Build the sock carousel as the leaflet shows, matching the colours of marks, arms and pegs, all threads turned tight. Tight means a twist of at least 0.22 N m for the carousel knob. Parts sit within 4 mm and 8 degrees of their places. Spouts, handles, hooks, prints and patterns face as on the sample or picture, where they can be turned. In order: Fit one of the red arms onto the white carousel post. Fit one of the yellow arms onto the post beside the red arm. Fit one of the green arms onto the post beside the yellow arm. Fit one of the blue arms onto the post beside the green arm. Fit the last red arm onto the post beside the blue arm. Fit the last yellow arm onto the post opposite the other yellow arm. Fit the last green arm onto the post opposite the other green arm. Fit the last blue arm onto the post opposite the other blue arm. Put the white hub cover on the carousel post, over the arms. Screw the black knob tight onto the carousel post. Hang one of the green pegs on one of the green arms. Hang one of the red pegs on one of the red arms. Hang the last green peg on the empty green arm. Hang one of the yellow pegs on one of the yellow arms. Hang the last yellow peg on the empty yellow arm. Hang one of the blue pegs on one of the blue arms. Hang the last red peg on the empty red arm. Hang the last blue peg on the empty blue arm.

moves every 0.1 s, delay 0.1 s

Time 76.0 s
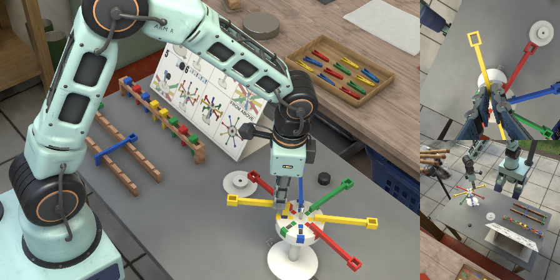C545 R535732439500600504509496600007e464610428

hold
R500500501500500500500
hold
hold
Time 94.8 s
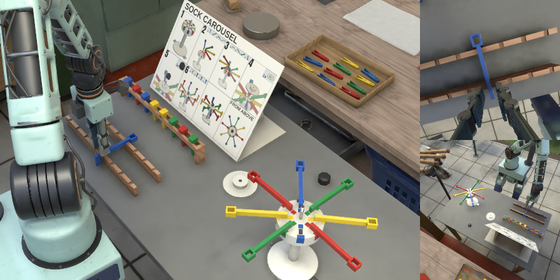C545 R427771515500600500564500423024e418625473

R500509499
R500506500
R500503500
R500501500
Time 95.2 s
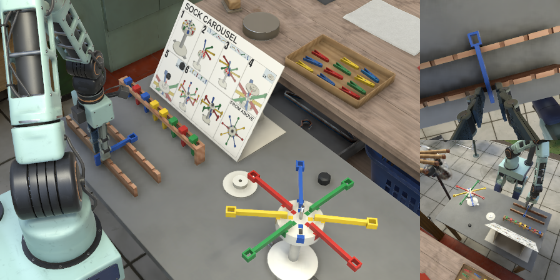C545 R427774515500600500564500423024e419626474

hold
hold
R500500500500500500476
hold
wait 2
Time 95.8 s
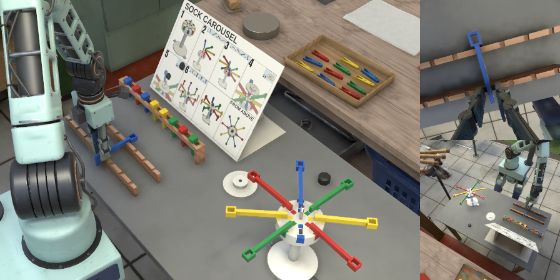C545 R427774515500600500564500423011e419627474

hold
hold
hold
hold
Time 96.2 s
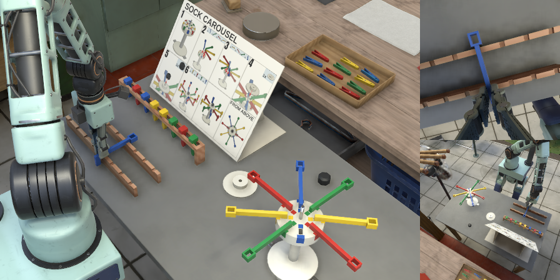C545 R427774515500600500564500423007e419627474

hold
hold
R500494500
R500486500
R502473498500501500500
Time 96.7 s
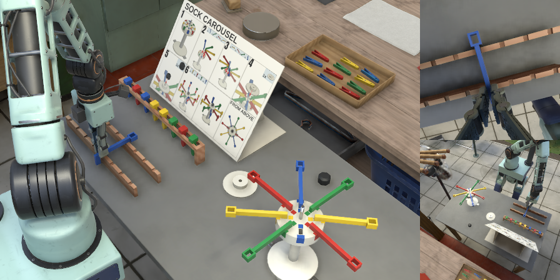C545 R427771515500600500564500423007e418625472

R504463497500503500500
R510456493500507500500
R516455487499511500500
R523460481499517500500
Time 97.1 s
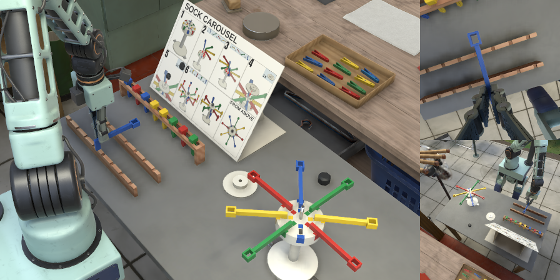C545 R432753511500600501556501417007e420614458

R530465477499522500500
R536472473499525500500
R539478470499526500500
R540485469499526499500
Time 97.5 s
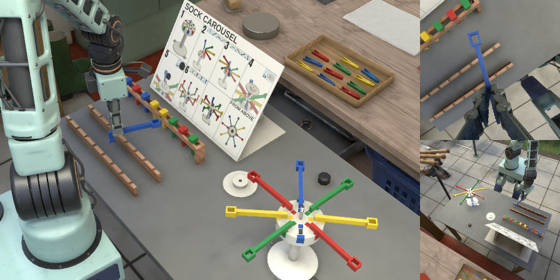C545 R446740500499600500524501403007e425607443

R541489469499526499500
R541492469500525499500
R542494468500525499500
R541495468499525499500
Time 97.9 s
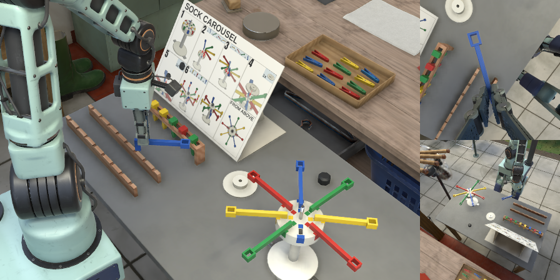C545 R465736486500600501485501401007e431604434

R542495468499526500500
R541495469499525500500
R542495469499525499500
R542495469499525499500e506501504
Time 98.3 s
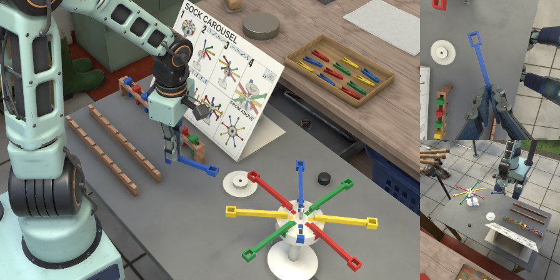C545 R483734472499600500448500415007e435603431

R541495469499525499500e506502508
R542495469499526499500
R542495469499525499500
R542495469500525499500
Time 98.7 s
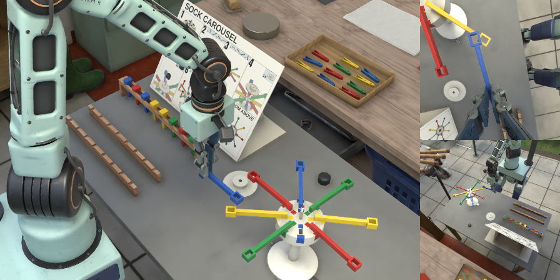C545 R502731458500600500420500440007e439605436

R542495468500526499500
R542495468499525499500
R542494469499525500500
R542494469499525500500
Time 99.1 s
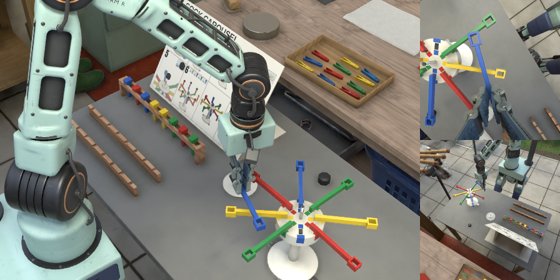C545 R520729444499600500403499476007e449609444

R542495469500523499500
R541496469500519499500
R540497469500514499500
R534501474499508499500
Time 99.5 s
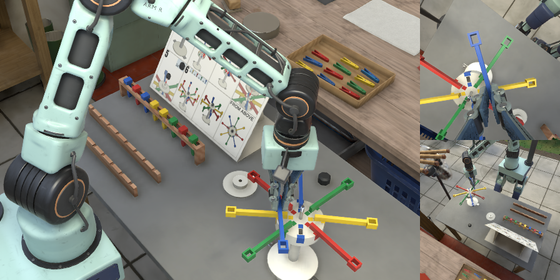C545 R539727431499600500400499505007e464616448

R524506481499504499500e524514504
R513510490e515511504
R505512497e508506503
R500508499
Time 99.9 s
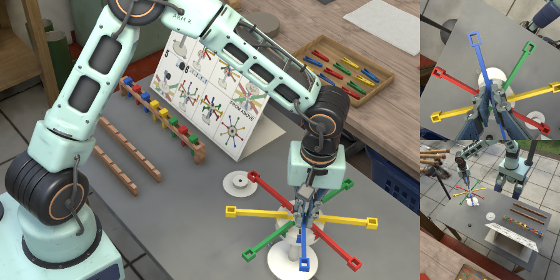C545 R546731425500600500400500509007e472621449

hold
hold
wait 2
R500501501
R500503501
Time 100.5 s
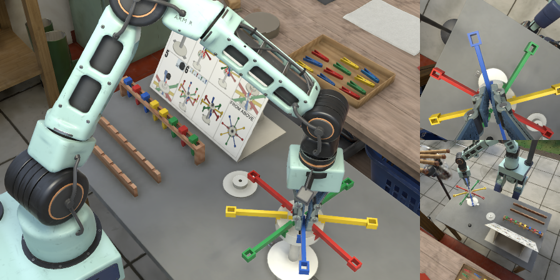C545 R546732425500600500400500509007e472621449

R500506500
R500508499
R500509500
R500510500
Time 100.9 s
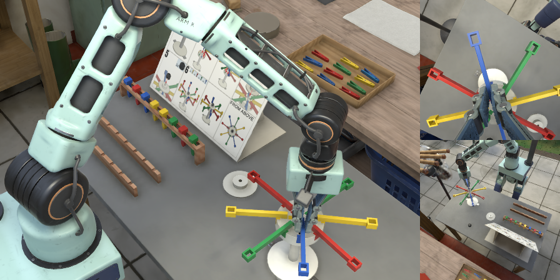C545 R546735425500600500400500509007e473622450

R500511500
R500511500
R500509500
R500506500
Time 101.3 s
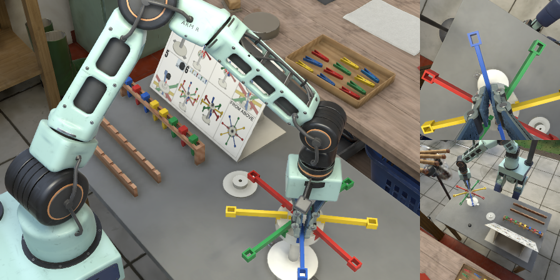C545 R546739425500600500400500509007e475624451

R500504500
R500502500
hold
hold
R500502500500500500523
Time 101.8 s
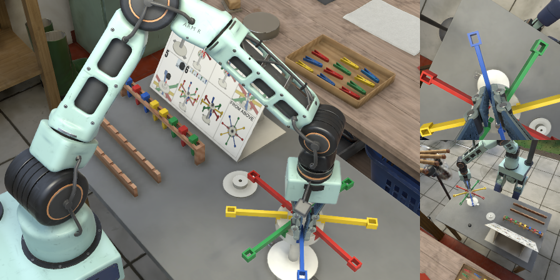C545 R546740425500600500400500509007e475624450

hold
hold
hold
hold
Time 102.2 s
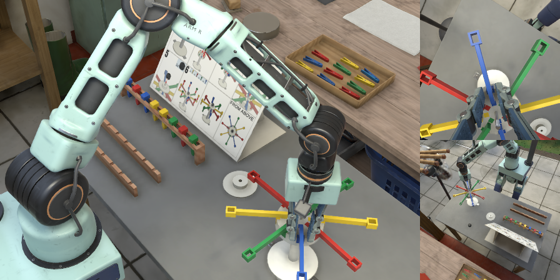C545 R546741425500600500400500509030e476624450

hold
R500496500
R500490500
R498482503500499500500
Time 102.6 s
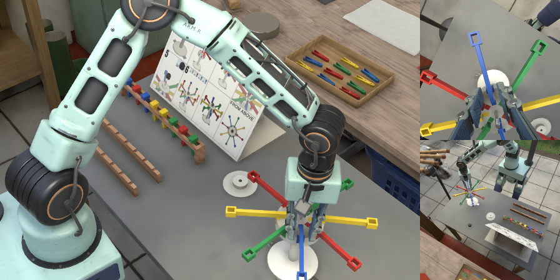C545 R546738425500600500400500509030e475623450

R494473509500496500500
R488472519500489500500
R482481530500480500500
R479492536500472501500
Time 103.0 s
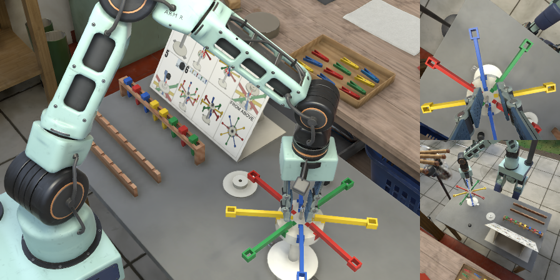C545 R541728433501600500400501492030e464617448

R478500536500468501500
R479505533500467500500
R480507532500467500500
R480507533500466501500
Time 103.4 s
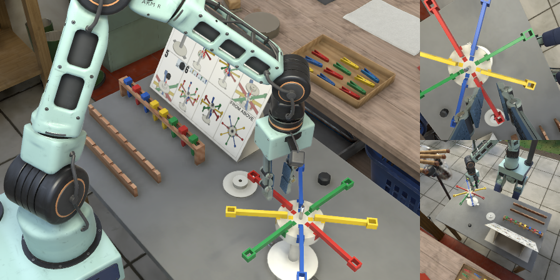C545 R531729448501600499417500445030e457612447

R480508533500466501500
R481508533501467501500e492499503
R482508534501468500500
R483508534500467500500
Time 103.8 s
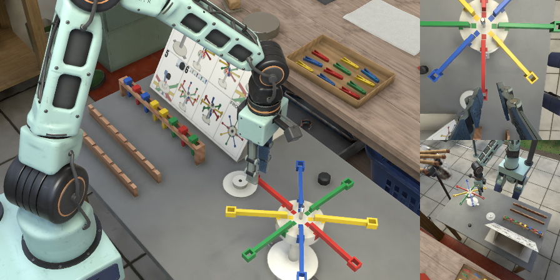C545 R523733463500600500454500411030e453612448

R484507535500466500500
R488508536501467501500
R494508536501468501500
R499512535500468500500
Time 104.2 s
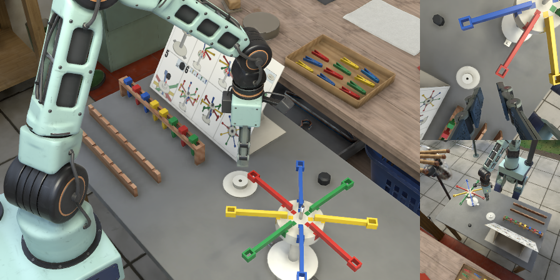C545 R517736479500600500504500400030e453613451

R502517533501467500500
R503523530501467500500
R503529524501467500500
R501535519501466500500
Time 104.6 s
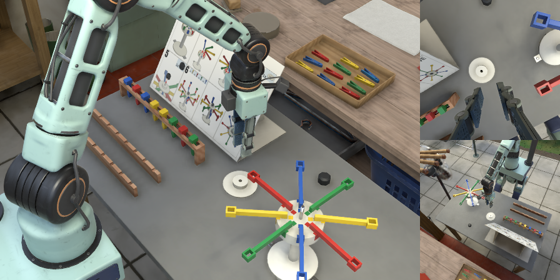C545 R518746492500600500552500415030e460620458

R501539514501467500500
R501540509501472500500
R501543505500480500500
R500537502500488500500
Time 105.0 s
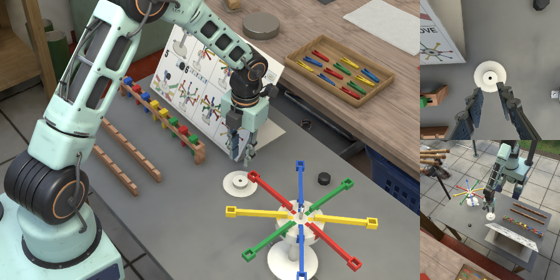C545 R518764497500600500583500444030e470630464

R500525501
R500512500
R500505499
hold
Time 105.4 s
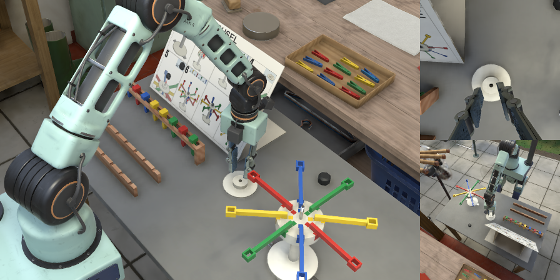C545 R518772497500600500585500447030e473634466

hold
hold
R501504500500500500527
R501508500
R501511500
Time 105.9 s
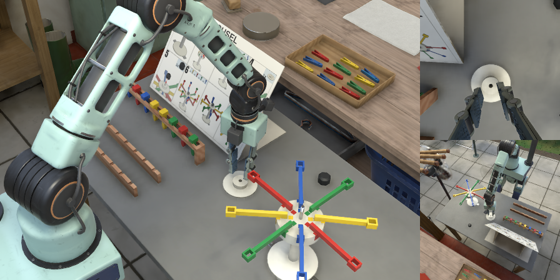C545 R519773497500600500585500447038e474635466

R502513499e503508506
R501514499
R500514500
R500512500
